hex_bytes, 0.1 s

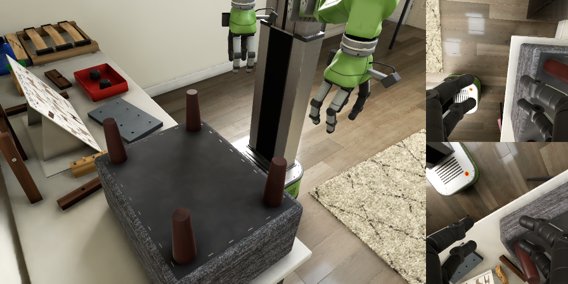R 75 390 824, 0 100 0, 10 0 -100, 59, tips 18 -38 147, 18 37 146, -18 37 147, -18 -37 146. L 263 390 557, -1 100 1, -80 0 -61, 59, tips 18 38 147, 18 -38 146, -18 -37 146, -18 37 146. Base. Camera 744, 0 64 77, 100 0 0

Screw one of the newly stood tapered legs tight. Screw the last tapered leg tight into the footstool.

7EC80D80980580980087C8008008008008008008008008008008008007FF81780880080080086C80080080080080080080080080080080080080F800800
